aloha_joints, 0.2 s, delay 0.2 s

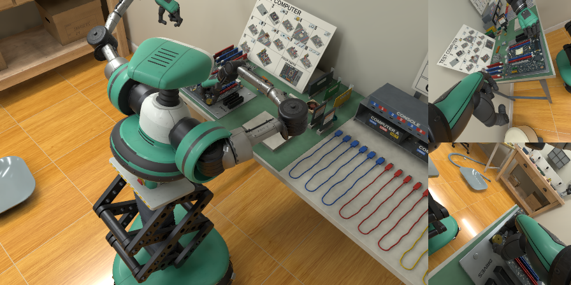R joints 113 20 -94 107 115 -55 -31, 366 121 885, 1 -1 -100, -36 93 -1, 6, tips 16 34 123, 16 66 126, 7 44 69, -10 40 61, -21 40 55. L joints 135 85 -94 75 121 -100 -60, 457 498 1023, 0 0 -100, -50 87 0, 22, tips 17 -21 106, 17 -72 108, 6 -44 74, -10 -41 66, -21 -39 59. Torso joints 147. Base. Camera -407 -819 1964, 43 51 -74, 76 -65 -1
[2.348, 1.477, -1.639, 1.302, 2.110, -1.743, -1.049, 0.23, 0.017, -0.021, 0.106, 0.017, -0.072, 0.108, 0.006, -0.044, 0.074, -0.010, -0.041, 0.066, -0.021, -0.039, 0.059, 1.981, 0.353, -1.633, 1.861, 2.015, -0.954, -0.546, 0.06, 0.016, 0.034, 0.123, 0.016, 0.066, 0.126, 0.007, 0.044, 0.069, -0.010, 0.040, 0.061, -0.021, 0.040, 0.055, 0.147, 0.000, 0.000, 0.000]

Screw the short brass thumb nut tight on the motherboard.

[2.353, 1.476, -1.635, 1.302, 2.108, -1.747, -1.045, 0.23, 0.017, -0.021, 0.107, 0.017, -0.072, 0.108, 0.006, -0.043, 0.074, -0.010, -0.041, 0.066, -0.022, -0.039, 0.060, 2.333, 0.359, -1.880, 2.125, 1.548, -0.656, 0.598, 0.00, 0.016, 0.046, 0.120, 0.018, 0.046, 0.120, 0.007, 0.044, 0.066, -0.010, 0.041, 0.057, -0.021, 0.040, 0.053, 0.145, 0.000, 0.000, 0.000]
